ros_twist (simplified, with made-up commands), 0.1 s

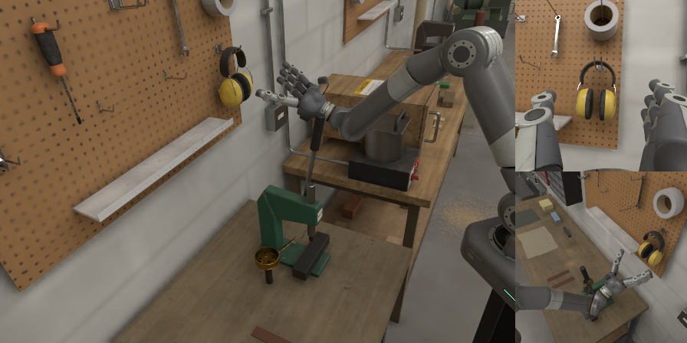R 492 -623 573, 71 -57 41, -63 -77 1, 152, tips 0 -93 176, 30 91 178, 0 91 178, -30 91 178. Camera 784 518 1007, -15 -82 -55, -97 23 -9

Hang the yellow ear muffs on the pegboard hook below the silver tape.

finished: true
